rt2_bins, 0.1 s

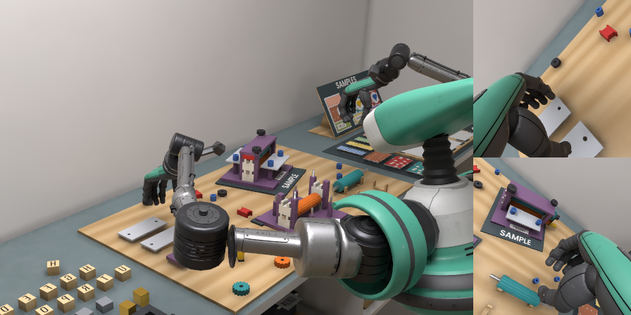R 579 -261 1051, 0 0 -100, 97 25 0, 31, tips 15 24 124, 22 70 125, 4 69 125, -13 71 122, -27 72 109. L 655 301 901, 2 2 -100, -100 2 -2, 68, tips 15 -6 124, 21 -88 125, 4 -88 125, -13 -88 122, -27 -90 109. Base. Camera -527 974 1566, 75 -56 -37, -59 -81 2

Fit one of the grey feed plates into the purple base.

0 128 128 128 128 128 128 173 128 128 128 128 128 128 128 128 128 128 128 128 128 128 128 134 137 125 127 129 141 76 128 128 128 128 128 128 128 128 128 128 128 128 128 128 128 128 128 128
